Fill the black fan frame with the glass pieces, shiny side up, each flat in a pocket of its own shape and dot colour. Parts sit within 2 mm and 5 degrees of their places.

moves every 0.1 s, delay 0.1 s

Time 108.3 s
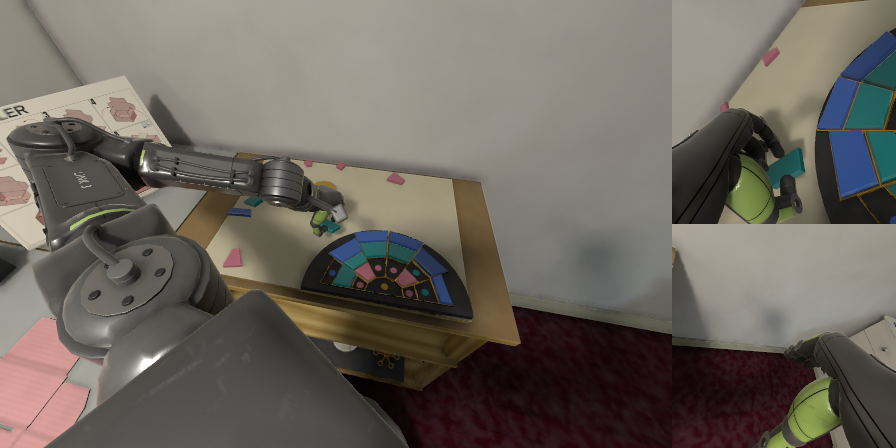C550 R625574283500600499569501572096t515488623i521606624m504606625r487607622l472604602e623566202 L503620347499600500441500419011t517472607i518436608m507455562r490458556l478458551e413556329 E544549

L562499463500513500500e565501544
L558499459500513500500e569500536
L553499462501513500500e567500527
L549499468500512499500
L542500477500510499500
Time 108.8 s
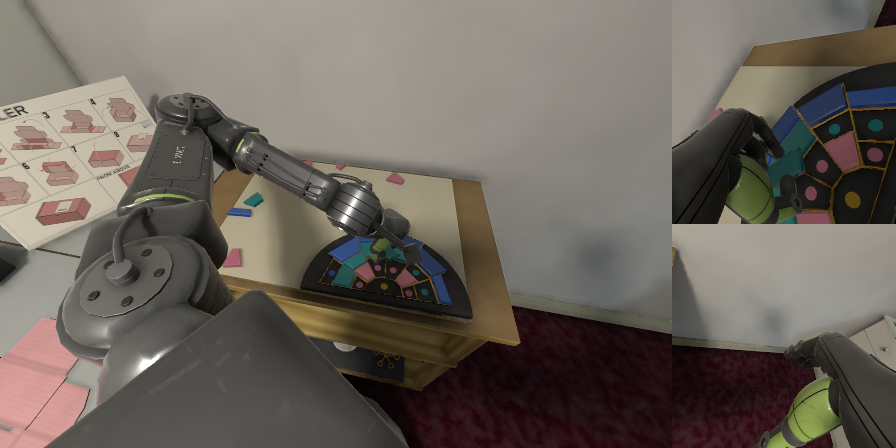C550 R625574283499600499569501572096t515488623i521606624m504606625r487607622l472604602e623566202 L534620329499600501424500435011t517472607i518436608m507455562r490458556l478458551e448557347 E544549

L535503485500508500500
L523507491500505500500
L513510495500503499500
L506507498
hold
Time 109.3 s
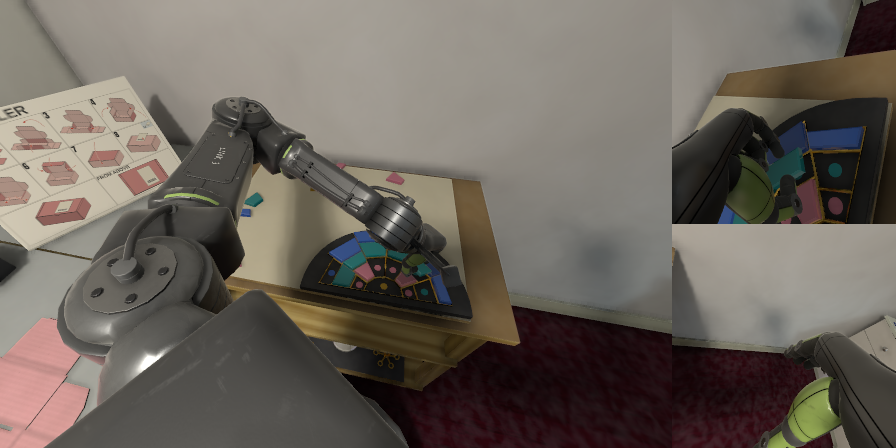C550 R625574283499600499569501572096t515488623i521606624m504606625r487607622l472604602e623566202 L546624324499600501419500442011t517472607i518436608m507455562r490458556l478458551e461560349 E544549

hold
hold
L499501499499501499500
L498503499
L498505499
L499506499
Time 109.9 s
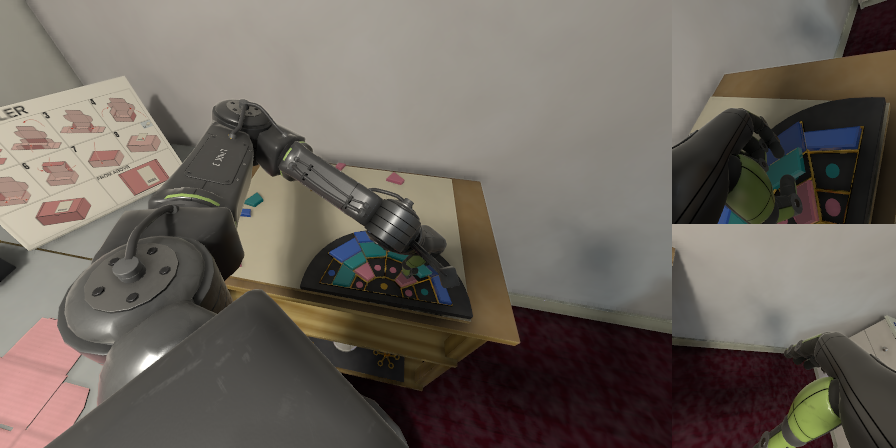C550 R625574283499600499569501572096t515488623i521606624m504606625r487607622l472604602e623566202 L546626324501600500418501442011t517472607i518436608m507455562r490458556l478458551e460561349 E544549

L499505499
Lt501495498i501505498r500499500
L500500500t500498499i500502499
Lt500501500i500499500r500501500
Lt499504500i499497500r500501500
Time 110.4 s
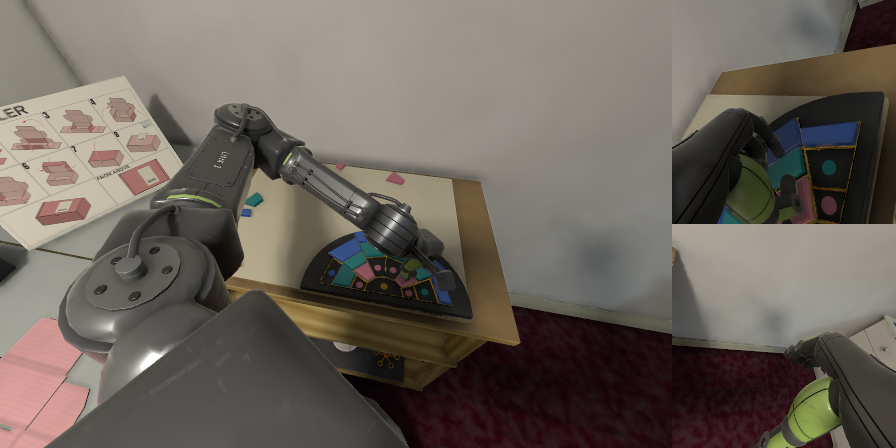C550 R625574283499600499569501572096t515488623i521606624m504606625r487607622l472604602e623566202 L546628324501600500418500442011t518472607i518436608m507455562r490457556l478458551e460562348 E544549

Li499496500
Lt500502500i500497500m500501504r500500503l500501503
L499498499m500502507r500501503
L499494499t500499500m500502507r500501507l501502506e500493501
L499490500m500500506
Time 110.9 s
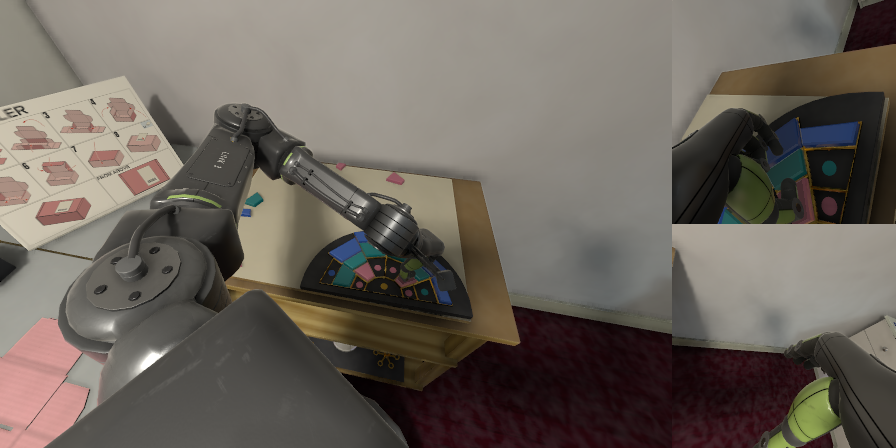C550 R625574283499600499569501572096t515488623i521606624m504606625r487607622l472604602e623566202 L546628324500600500418500442016t517475607i517432608m507457566r490459558l478459553e460562348 E544549

L497486501500499500500m500499505l500500503
L493483503499497500500t499506500i499494500r500500502l500500502
L485486508500492500500i499494499r500500502
L475493514500487500500
L463497522500480500500r500500501l500500501
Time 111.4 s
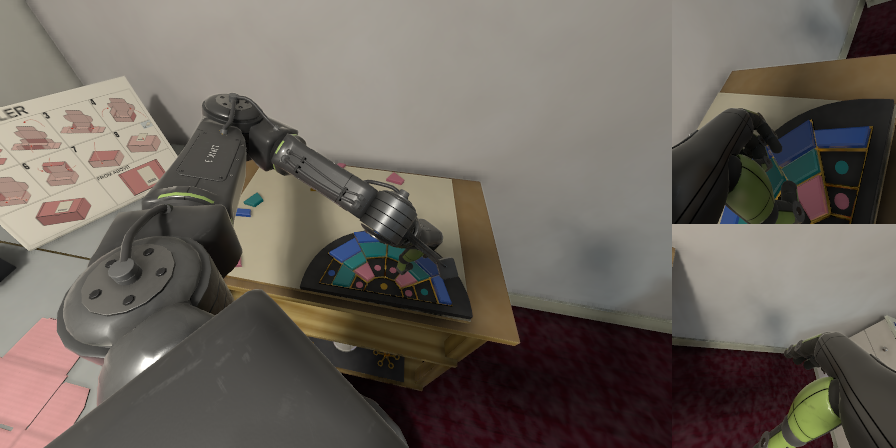C550 R625574283499600499569501572096t515488623i521606624m504606625r487607622l472604602e623566202 L541621327501600500423500436023t516480607i517426608m507457574r490459565l478460559e453558348 E544549

L452498528500475500500i500499500
L446499533500472500500e452497487
L443500536501469500500e454495484
L441499536501468501500
L439499535500468501500
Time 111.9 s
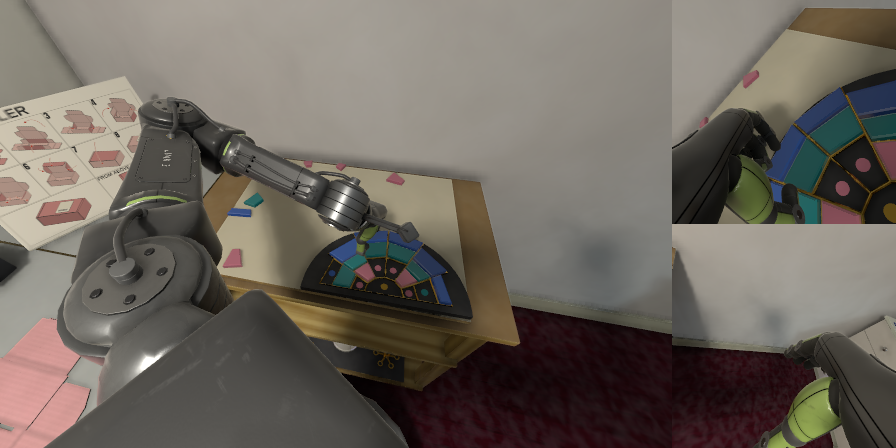C550 R625574283499600499569501572096t515488623i521606624m504606625r487607622l472604602e623566202 L514621344501600501465501407025t516481607i516425607m507457574r490459566l478460559e429557340 E544549

L439499534500469501500
L439499533500469501500
L439499533500468501500
L440499534501468501500
L441498535501469501500
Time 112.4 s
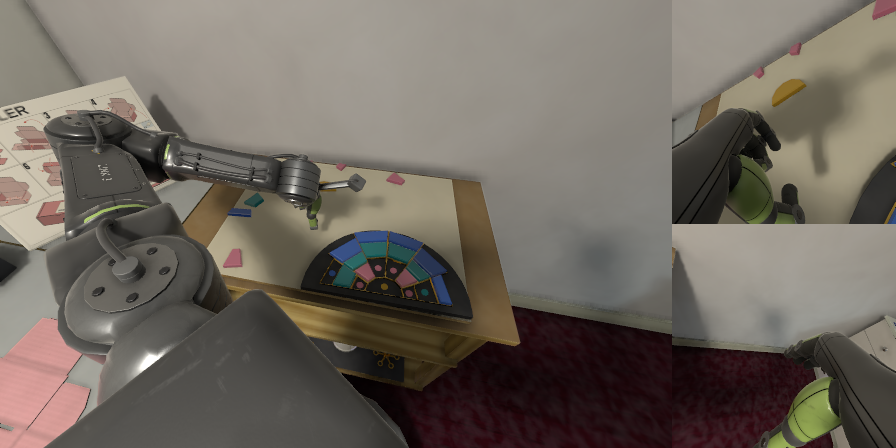C550 R625574283499600499569501572096t515488623i521606624m504606625r487607622l472604602e623566202 L480621362501600500524500403025t516481607i516425607m507457574r490459566l478460559e410556326 E544549

L441499535500469500500
L444501533500470500500e491501489
L449505529500473501500e496502494
L459509524500478501500e500502499
L469513519501483501500e503500502
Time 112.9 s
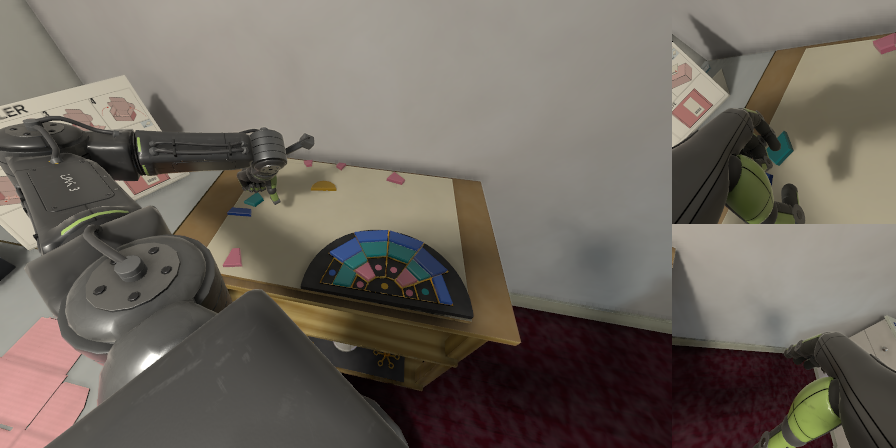C550 R625573283499600499569501572096t515488623i521606624m504606625r487607622l472604602e623566203 L450622379500600500571500429025t516481607i516425607m507457574r490459566l478460559e405555320 E544549

L480514512501489501500e504500504
L489512506501494500500e504500503
L495507502500497500500e503501502
Le502500501
hold
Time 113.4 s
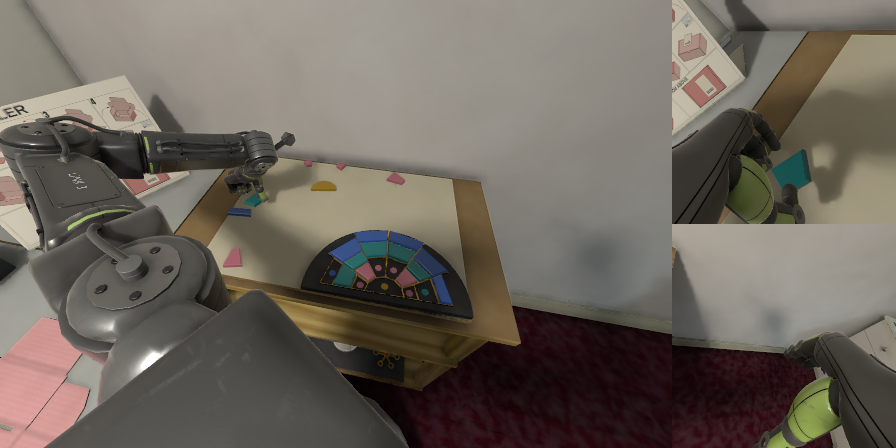C550 R625574283499600499569501572096t515488623i521606624m504606625r487607622l472604602e623566202 L441628384500600500581500441025t516481607i516425607m507457574r490459566l478460559e406556322 E544549

L500498499
L500499499
L501504499
L501509499500499501500
L501509499
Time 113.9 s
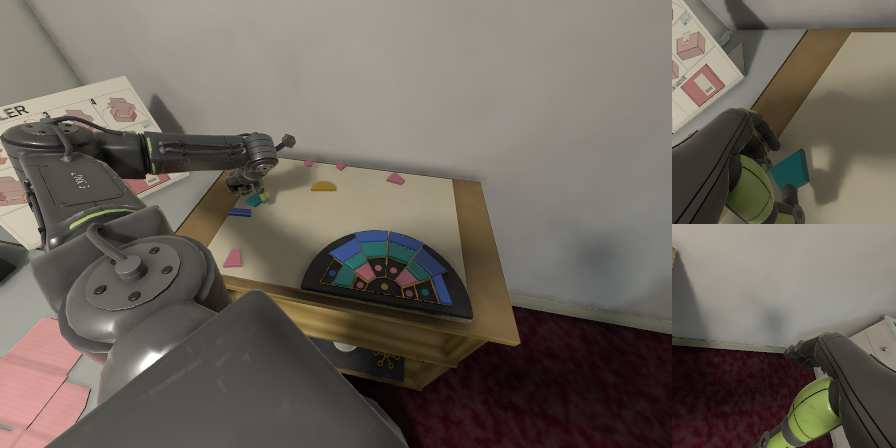C550 R625574283499600499569501572096t515488623i521606624m504606625r487607622l472604602e623566202 L441631384499600500581501441025t516481607i516425607m507457574r490459566l478460559e407556323 E544549

L501506499
L500503499
Lt501496499i501505500
L500499499
Lt500496500i500505500
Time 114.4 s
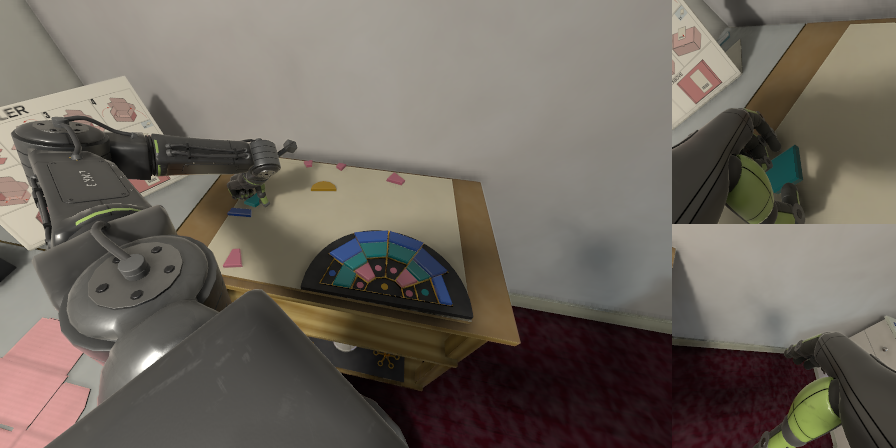C550 R625574283499600499569501572096t515488623i521606624m504606625r487607622l472604602e623566202 L441633384499600500581501442022t517479606i517428607m507457574r490459566l478460559e408556324 E544549

Lt499503500i500505500
Li500505500
Lt500499500i500501500
Lt500495499i500501499m500500498r500500498l501500498
Lm500500497r500500497
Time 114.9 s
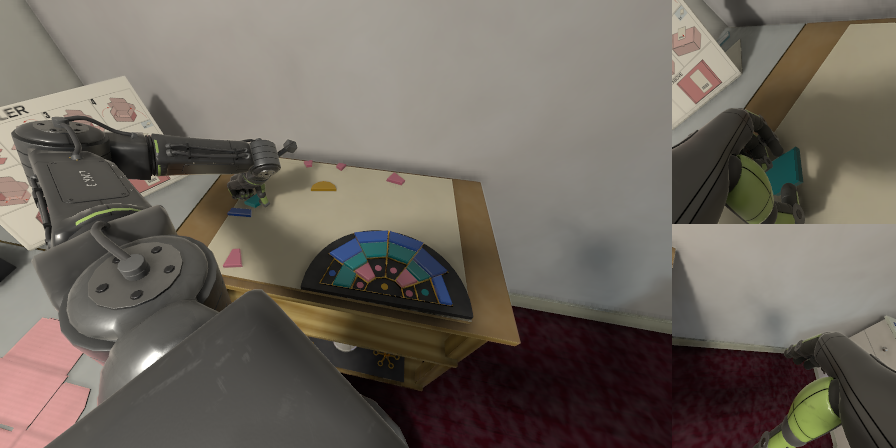C550 R625574283499600499569501572096t515488623i521606624m504606625r487607622l472604602e623566202 L441633384499600500581501442019t516478607i517432608m507456573r490459565l478460559e408556324 E544549

Lt501495499i501505498m500500497l501500497
L500498499i501507498m500500497r500500497
L500496499t500495498m500500497r500500497l500500498
L500493500t500494498i501508497m500500497r500500497l500500498
L501489499
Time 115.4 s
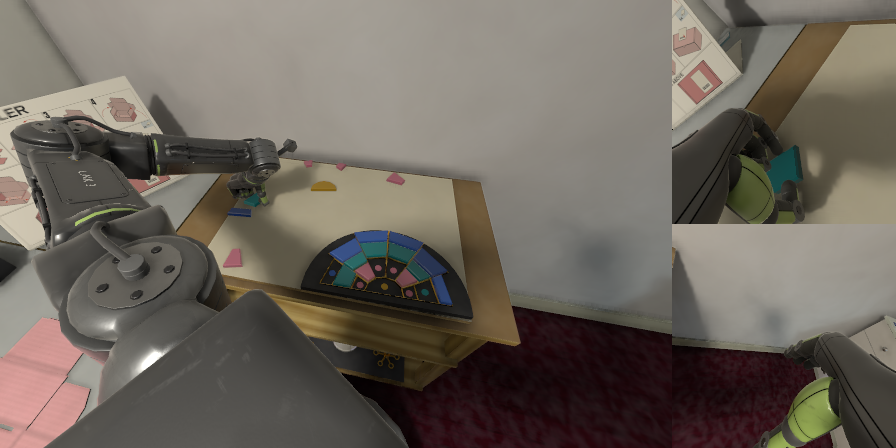C550 R625574283499600499569501572096t515488623i521606624m504606625r487607622l472604602e623566202 L441632385499600500581501442018t517477607i517431608m507456568r490460560l479460555e407556323 E544549

L503485497500502500500m500500497r500499497l500499498
L506482495500504500500
L514480490500509500500i501507497m500500497l500499498
L523480483500515500500m500499498r499499498l500499498
L534483475500522500500
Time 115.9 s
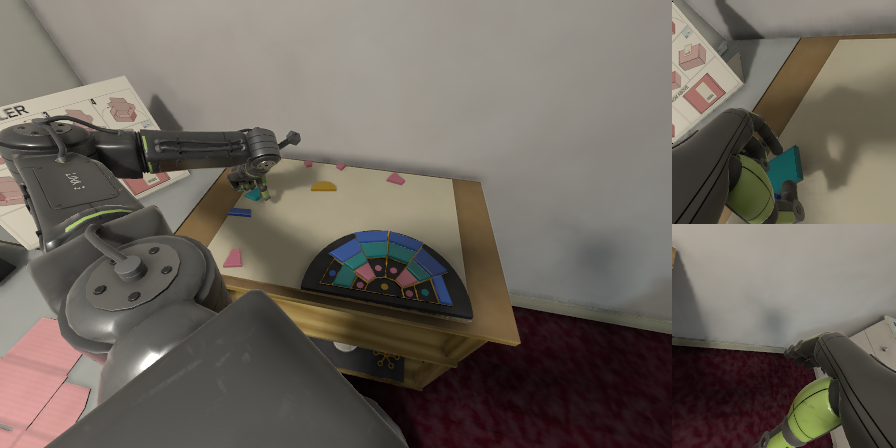C550 R625574283499600499569501572096t515488623i521606624m504606625r487607622l472604602e623566202 L448623380499600500572501431019t517477607i517431608m507456564r490458557l478459552e405555320 E544549

L543488469500528500500e498502496
L550493465500532500500e501502500
L553497462499535500500e505501504
L555499460499536500500e509500509
L556500462499536499500
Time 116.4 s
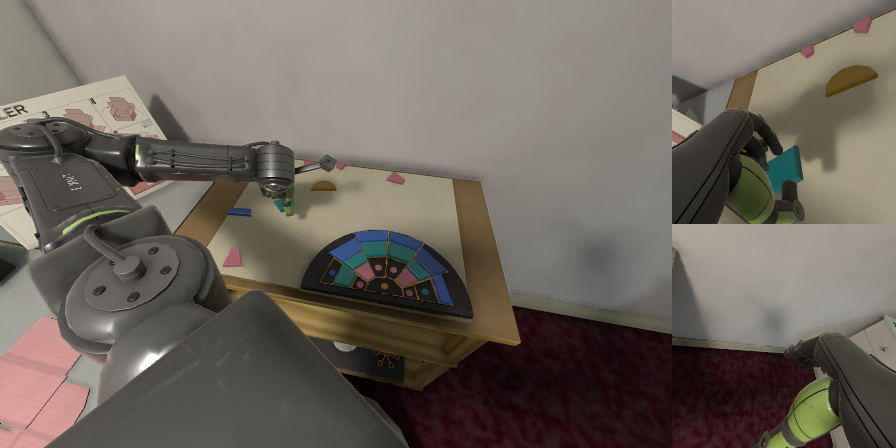C550 R625573283499600499569501572096t515488623i521606624m504606625r487607622l472604602e623566203 L471620365499600500527500404019t517477607i517431608m507455564r490458556l478459551e405555321 E544549

L558500469499537499500
L561500475500537499500
L562499474500536499500
L560499470499535500500e535501527
L557499464499535500500e538497526
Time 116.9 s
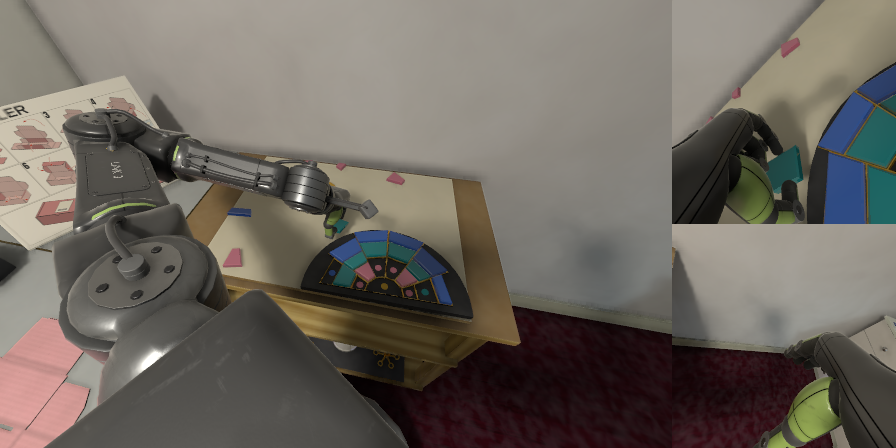C550 R625574283499600499569501572096t515488623i521606624m504606625r487607622l472604602e623566202 L504620349499600500460500409019t517477607i517431608m507455564r490458556l478459551e417557332 E544549

L554499458500535499500
L549499453500535499500
L545499450499535499500
L543499453499533499500t499494497m500499499r500499499
L541499460499530500500e546498512
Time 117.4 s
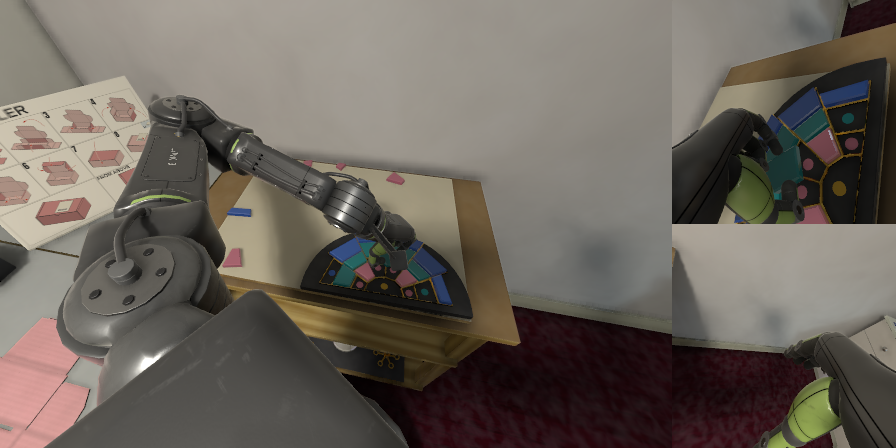C550 R625574283499600499569501572096t515488623i521606624m504606625r487607622l472604602e623566203 L534621323499600501409499458019t517477607i517431608m507455563r490458556l478459551e444558346 E544549

L535501469499525500500e541497508
L528503478500519499500e531498505
L518508486500512499500
L511509492500507499500
L504507497
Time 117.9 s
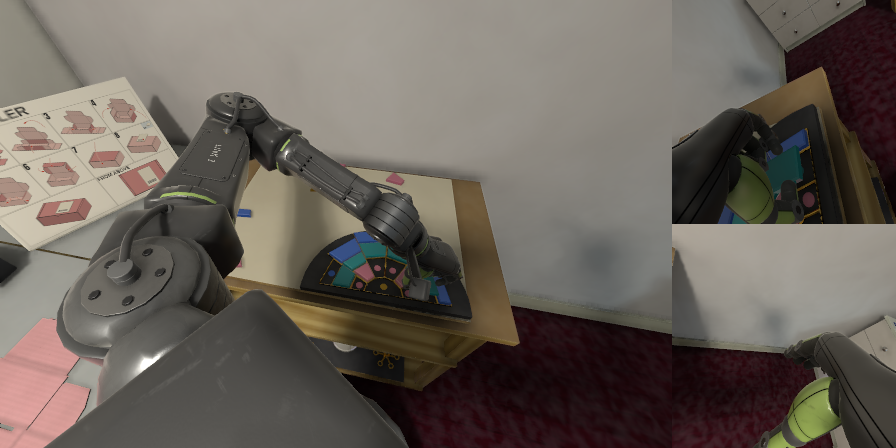C550 R625574283499600499569501572096t515488623i521606624m504606625r487607622l472604602e623566202 L548624312499600501401499489019t516477607i517431608m507454563r490457556l478458551e460558349 E544549

L501502499499501500500
hold
hold
L499501500499499499500
L498503500497499498500
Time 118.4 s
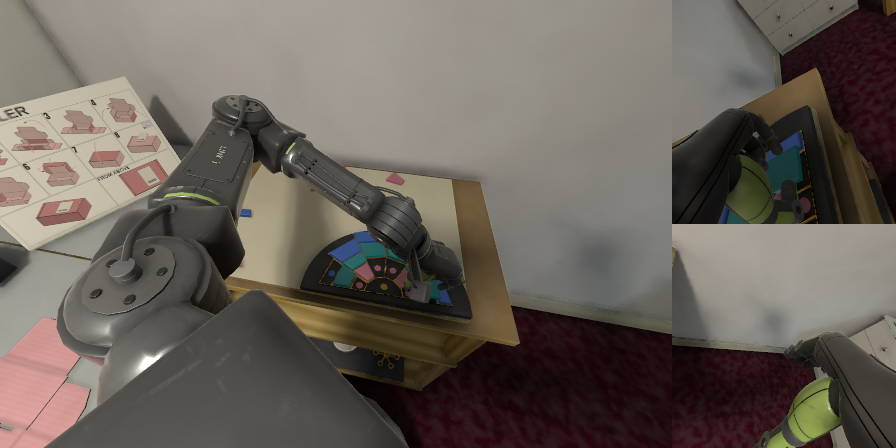C550 R625574283499600499569501572096t515488623i521606624m504606625r487607622l472604602e623566202 L549625312499600499401499490019t516477607i517431608m507454563r490457556l478458551e460559349 E544549

L498505500
L499505500
L500504500
L500502499t499496498i501506498
Lt500499499i501502499
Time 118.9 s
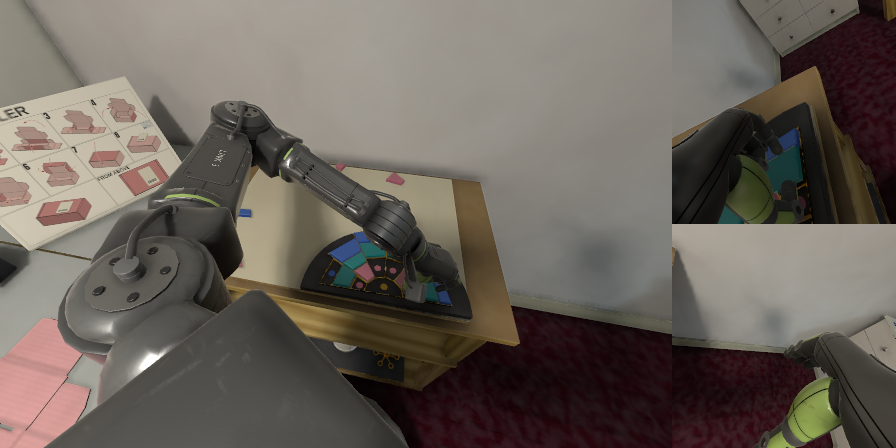C550 R625574283499600499569501572096t515488623i521606624m504606625r487607622l472604602e623566202 L548628312500600497401500490019t516477607i517431608m507454563r490457556l478458551e459561348 E544549

Lt500501500i500499500
Lt500504500i500497500
L499499500i499496500
Lt500502500m500501504r500501504l500501502
Lm500502507r500501503l501502505
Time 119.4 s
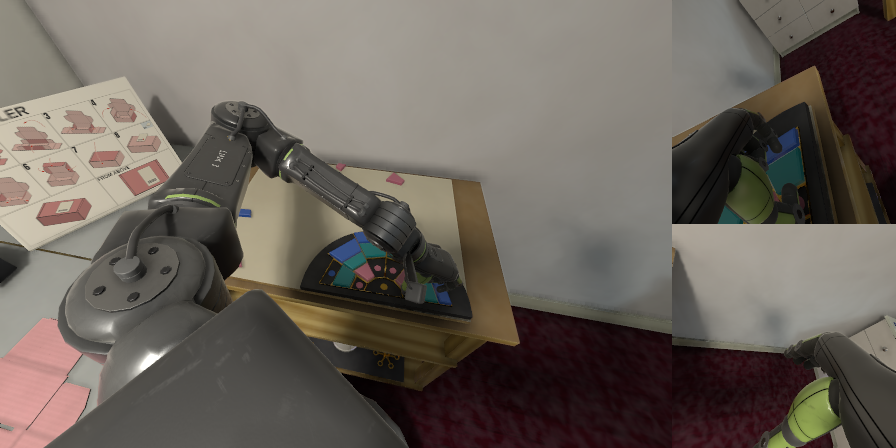C550 R625574283499600499569501572096t515488623i521606624m504606625r487607622l472604602e623566202 L548628312501600497401500490025t516481607i517427608m507455564r490458557l478459552e459561348 E544549

L499495499t500499500m500502507r500502506l500501504
L499490500m500500506r500501504
L498485502500499500500m500500504l500500502
L495483505500497500500t500502500i500498500m499500503r500500502
L490487513501493500500r500500502
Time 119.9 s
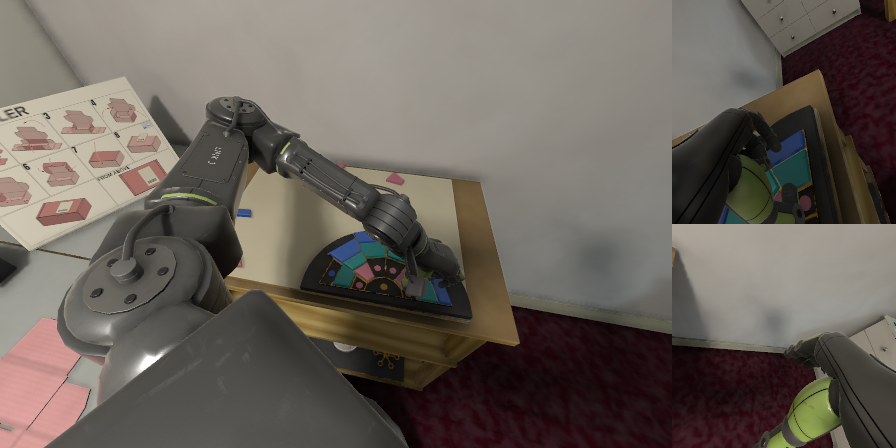C550 R625574283499600499569501572096t515488623i521606624m504606625r487607622l472604602e623566202 L547623313501600497401500487024t516480607i516426608m506457573r490459563l478460557e457558348 E544549

L484492523502488500500m500500501r500500502l501500502
L476496536503482501500r500500502
L469498546503478501500r500500502e462496492
L465499552503475501500l500501501e462496489
L463499557504472502500e464499488
